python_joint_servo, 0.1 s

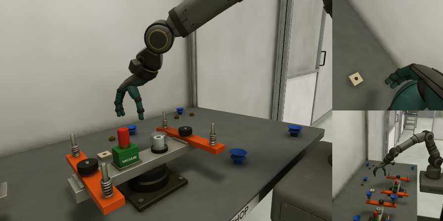R joints -30 22 2 95 -21 28 35, 514 268 121, -1 4 -100, 97 24 0, 68, tips 12 -1 105, 18 79 105, 3 79 105. Torso joints 519. Base. Camera 58 506 247, 76 -61 -23, -63 -77 -6
arm.servo_j([-0.525, 0.380, 0.041, 1.667, -0.371, 0.496, 0.603])
arm.gripper.move(0.068)
arm.move_thumb(0.012, -0.001, 0.105)
arm.move_index(0.018, 0.079, 0.105)
arm.move_middle(0.003, 0.079, 0.105)
torso.move(0.519)
base.move(0.000, 0.000, 0.000)

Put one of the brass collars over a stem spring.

arm.servo_j([-0.418, 0.370, -0.017, 1.715, -0.349, 0.455, 0.580])
arm.move_middle(0.003, 0.080, 0.105)
